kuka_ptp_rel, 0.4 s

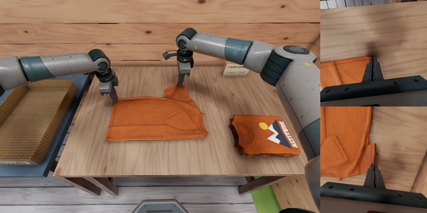R joints 82 22 -90 75 -100 82 -37, 734 -123 888, 9 0 -100, 100 1 9, 3. L joints 83 38 -100 91 79 -73 -33, 671 227 840, 10 0 -99, 99 1 10, 3. Torso joints 721. Base. Camera 133 -1 1440, 63 -1 -78, -2 -100 0

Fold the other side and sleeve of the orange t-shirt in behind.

R: PTP_REL {A1 1.84, A2 4.07, A3 0.18, A4 12.01, A5 -2.25, A6 1.00, A7 7.95}
R: GRIP(5.8)
L: PTP_REL {A1 0.60, A2 2.43, A3 -0.11, A4 6.33, A5 -4.39, A6 0.70, A7 4.83}
L: GRIP(5.7)
